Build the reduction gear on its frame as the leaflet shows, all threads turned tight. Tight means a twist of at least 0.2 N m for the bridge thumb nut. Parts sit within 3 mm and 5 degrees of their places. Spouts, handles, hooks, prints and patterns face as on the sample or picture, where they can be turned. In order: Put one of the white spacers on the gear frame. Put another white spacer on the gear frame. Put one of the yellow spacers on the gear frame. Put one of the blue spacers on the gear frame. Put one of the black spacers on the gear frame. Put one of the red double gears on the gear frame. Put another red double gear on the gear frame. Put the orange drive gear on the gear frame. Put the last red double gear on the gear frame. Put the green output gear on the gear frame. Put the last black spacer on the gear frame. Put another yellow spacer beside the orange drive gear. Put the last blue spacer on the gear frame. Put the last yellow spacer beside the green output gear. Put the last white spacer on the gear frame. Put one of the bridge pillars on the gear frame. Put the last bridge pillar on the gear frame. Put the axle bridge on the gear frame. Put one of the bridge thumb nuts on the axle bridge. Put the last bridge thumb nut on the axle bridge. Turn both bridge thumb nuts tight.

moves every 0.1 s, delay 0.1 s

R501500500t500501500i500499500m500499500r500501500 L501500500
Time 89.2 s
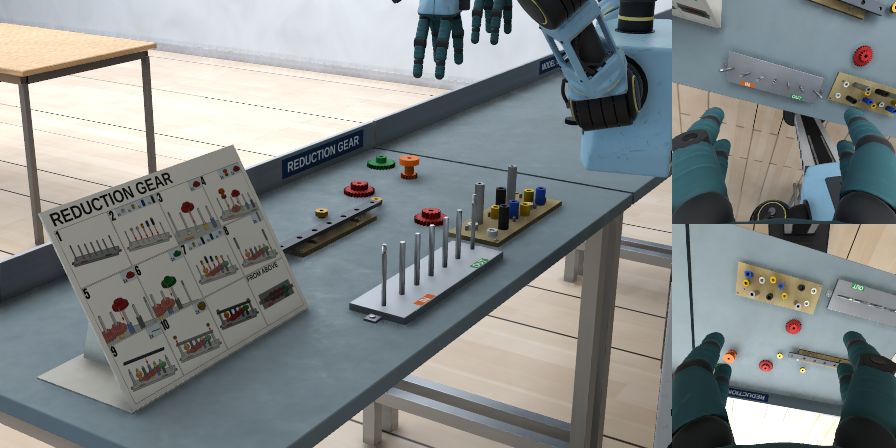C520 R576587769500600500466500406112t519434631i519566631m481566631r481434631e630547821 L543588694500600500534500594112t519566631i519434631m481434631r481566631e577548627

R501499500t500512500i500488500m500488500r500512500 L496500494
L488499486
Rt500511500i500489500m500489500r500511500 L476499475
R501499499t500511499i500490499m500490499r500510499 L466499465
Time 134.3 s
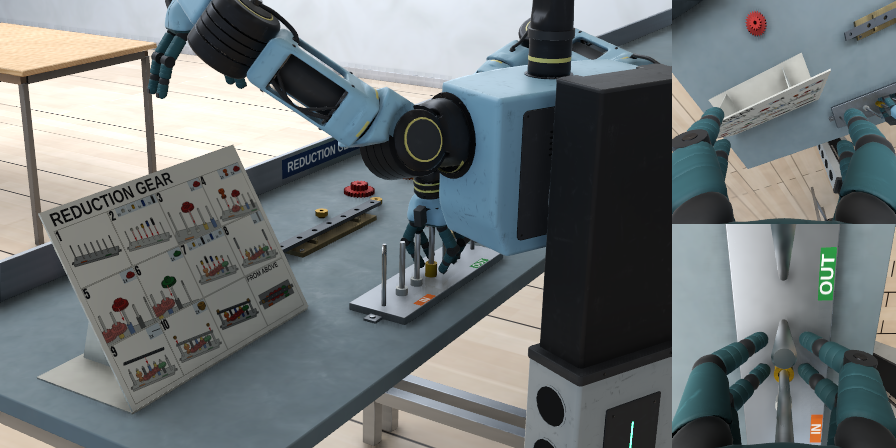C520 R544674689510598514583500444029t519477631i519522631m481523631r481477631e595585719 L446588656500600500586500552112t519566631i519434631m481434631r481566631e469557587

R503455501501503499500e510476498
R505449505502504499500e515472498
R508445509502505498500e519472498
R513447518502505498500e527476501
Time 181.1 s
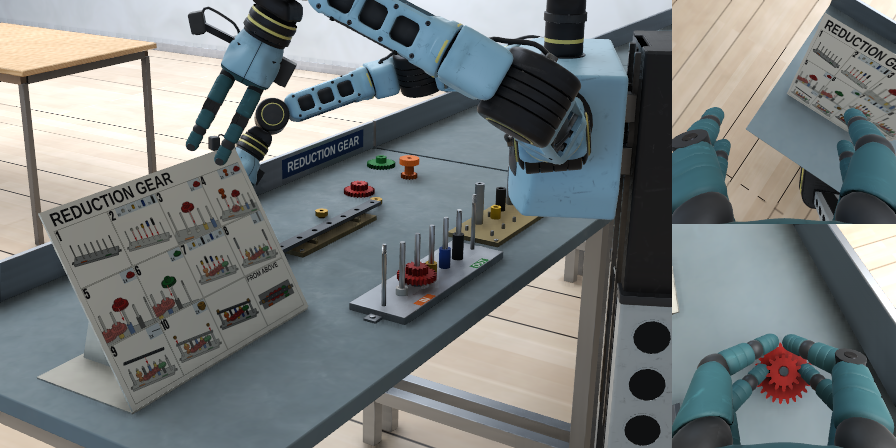C520 R442668736448577462442500581002t519488627i519506625m481523630r481476630e543604768 L466584569453588501502500600112t519566631i519434631m481434631r481566631e558569548

B476450500
Ri500501500 B479456500
B482463500
B486470500
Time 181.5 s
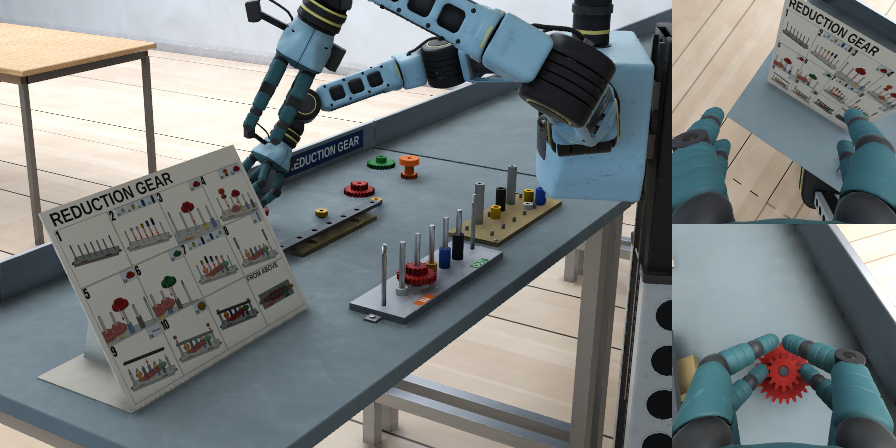C520 R456668756448576462442500581002t519488627i519506625m481523630r481476630e557605788 L480584589453588501502500600112t519566631i519434631m481434631r481566631e572569569

B490478500
B494487500
hold
Ri500499500
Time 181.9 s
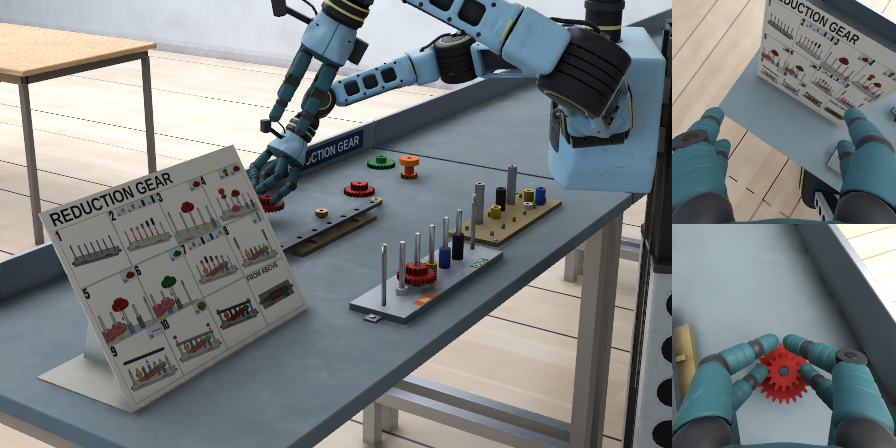C520 R462668766448576462442500581003t519488627i519507625m481523630r481476630e564605797 L486584598453588501502500600112t519566631i519434631m481434631r481566631e578569578

hold
hold
hold
hold
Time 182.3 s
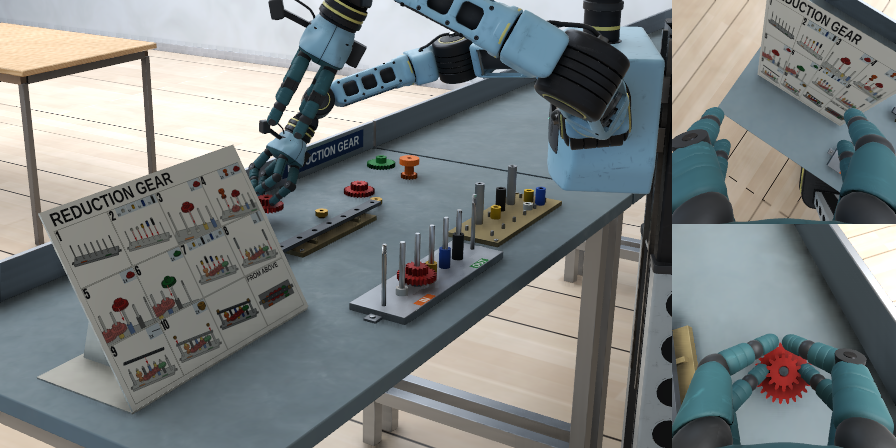C520 R461668764448577463442500581002t519488627i519506625m481523630r481476630e564604797 L485585597453588501502500600112t519566631i519434631m481434631r481566631e578569578

Ri500501500
hold
hold
hold
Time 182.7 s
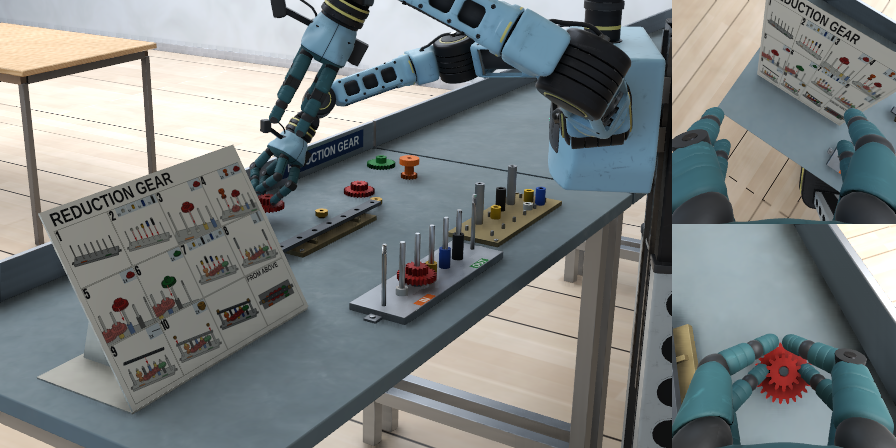C520 R462668765448577462442500581003t519488627i519506625m481523630r481476630e564604797 L486584597453588501502500600112t519566631i519434631m481434631r481566631e579569578

hold
R509496493500499500500
R518494483500498500500i500499500
R528490472500496500500
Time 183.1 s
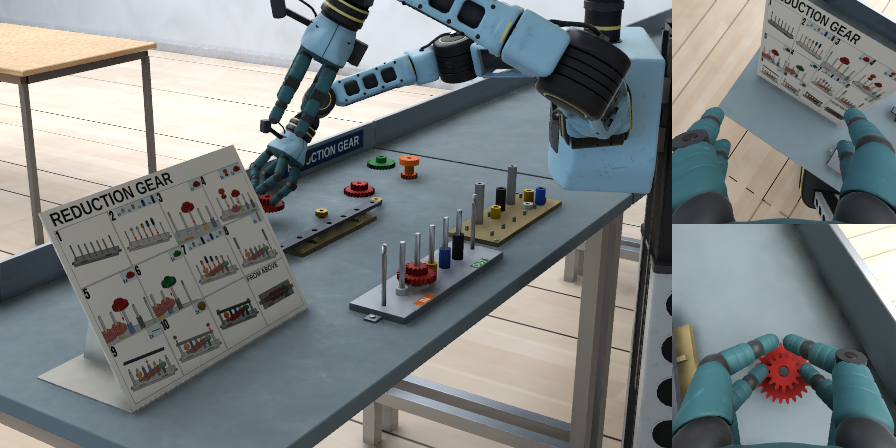C520 R462668764448577462441500581003t519488627i519507625m481523630r481476630e564604798 L486584597453588501502500600112t519566631i519434631m481434631r481566631e579569578

R536487464500495500500
R541485459500494500500
R543485457500494500500e510479510
R543486457500494499500i500501500e507478506
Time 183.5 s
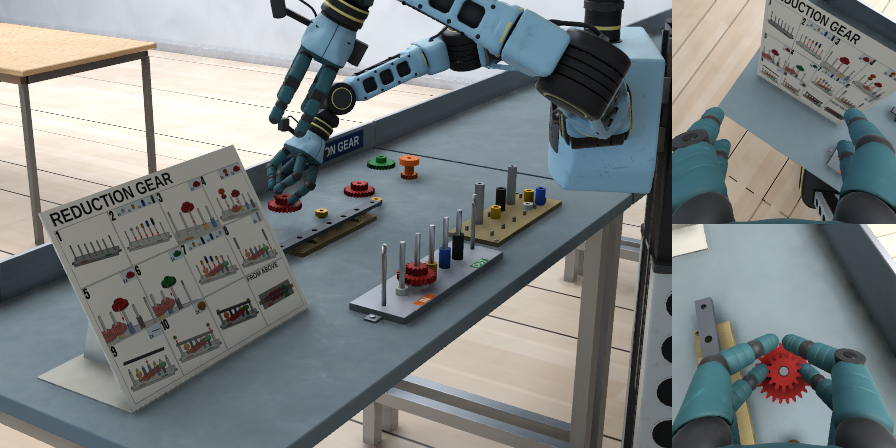C520 R473663753449576460437499578002t519488627i519506625m481523630r481476630e569598803 L486584597453588501502500600112t519566631i519434631m481434631r481566631e579569578

R543485456500494499500
R543485456499494499500
R543485456499493499500
R543485456500493499500
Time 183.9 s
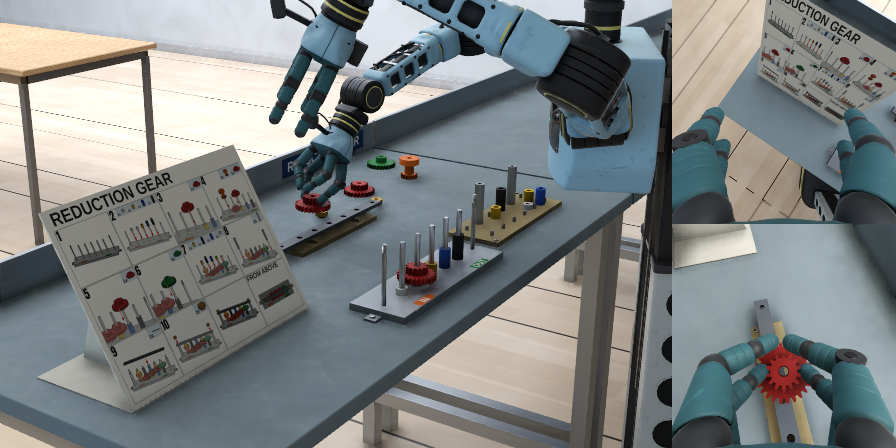C520 R488658737452576457432499574003t519488627i519507625m481523630r481476630e571590805 L486584597453588501502500600112t519566631i519434631m481434631r481566631e579569578

R543485456500493499500e498486496
R543485456500494500500i500499500e496486494
R543485456500494500500e494488492
R543485457500494499500e492492491
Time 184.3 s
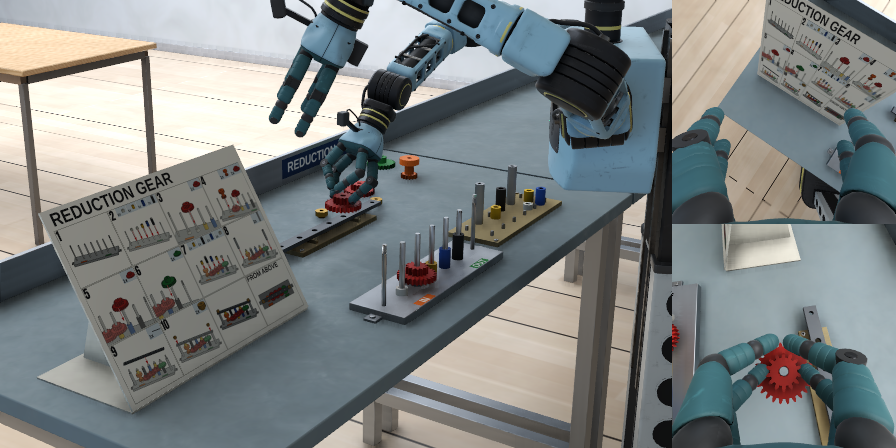C520 R503653721456577453427500568003t519488627i519507625m481523630r481476630e571586805 L486584597453588501502500600112t519566631i519434631m481434631r481566631e578569578

R543485457500494499500e489491487
R543485457499494499500e488491486
R543485456499493500500e485492480
R543485457500493500500i500501500e484491478
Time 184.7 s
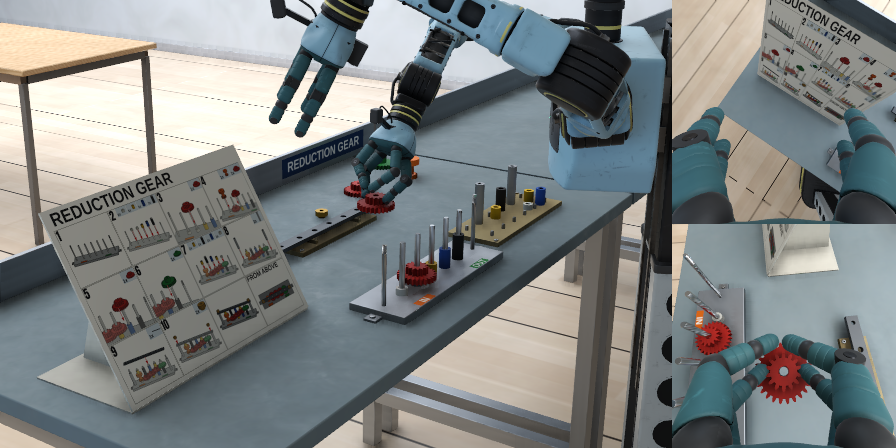C520 R518648706460577451422500563002t519488627i519506625m481523630r481476630e568582801 L486584597453588501502500600112t519566631i519434631m481434631r481566631e578569578

R542486457500494500500e482491475
R538490461500494500500e482495474
R533496467499495500500e484498475
R525505476499496500500
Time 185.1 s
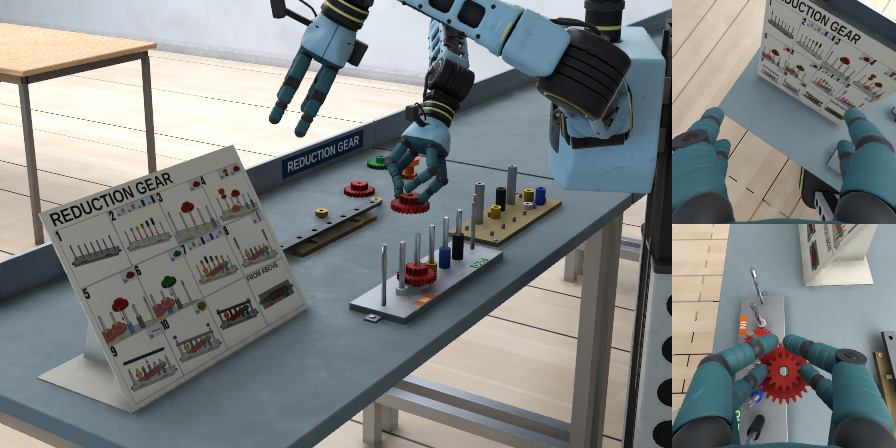C520 R532643690463577448418499557003t519488627i519507625m481523630r481476630e562579792 L486584597453588501502500600112t519566631i519434631m481434631r481566631e578569578

R518512484499497500500
R511511492i500499500
hold
R502501500500499500500
